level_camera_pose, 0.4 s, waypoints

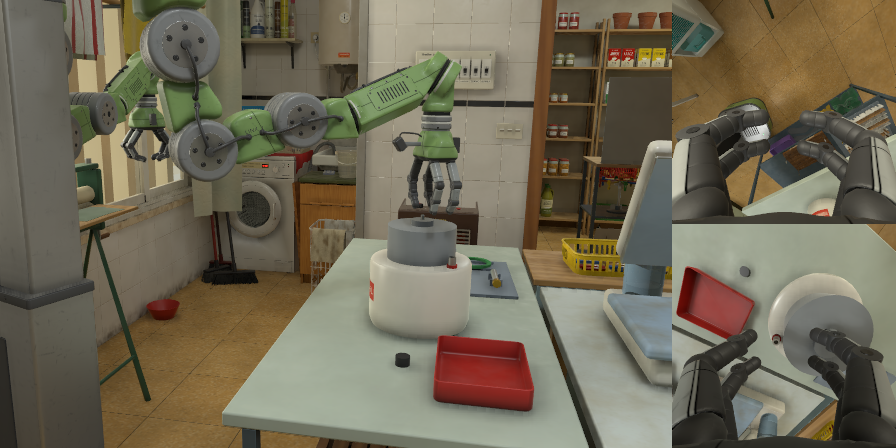R 198 222 1214, 0 100 -1, -35 0 94, 58, tips 19 -37 147, 18 37 146, -18 37 147, -18 -37 147. L -520 199 1701, 0 100 0, 77 0 64, 30, tips 18 23 131, 18 -23 131, -18 -23 131, -18 23 131. Base. Camera 503, 0 21 98, 100 -1 0
R549555554500600499465500594058t500500500i500500500m500500500r500500500 L370550675500600500577500564030t500500500i500500500m500500500r500500500 B500500500

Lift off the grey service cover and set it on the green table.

R548556572500600500453500588058 L370550675500600500577500564029
